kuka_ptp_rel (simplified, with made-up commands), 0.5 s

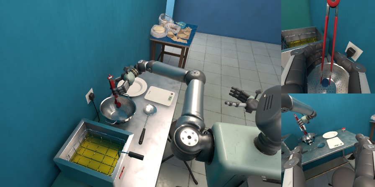R joints 13 25 5 129 -67 -1 157, 503 -59 291, 42 90 -7, 89 -43 -14, 126, tips 0 -75 145, 23 74 147, 0 74 147, -23 74 147. L joints 99 -13 107 78 8 74 18, 432 628 308, -74 61 -29, 64 77 1, 22, tips 0 20 144, 23 -18 146, 0 -19 146, -23 -21 146. Torso joints 681. Camera -294 364 1013, 71 10 -70, 16 -99 2

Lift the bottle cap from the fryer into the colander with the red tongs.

R: PTP_REL {A1 0.11, A2 -0.02, A3 0.02, A4 0.02, A5 -0.07, A6 -0.03, A7 0.12}
L: PTP_REL {A1 0.14, A2 -0.02, A3 0.27, A4 0.04, A5 -0.78, A6 0.04, A7 -0.58}
L: GRIP(6.8)
SET_torso({t1 -45.1})
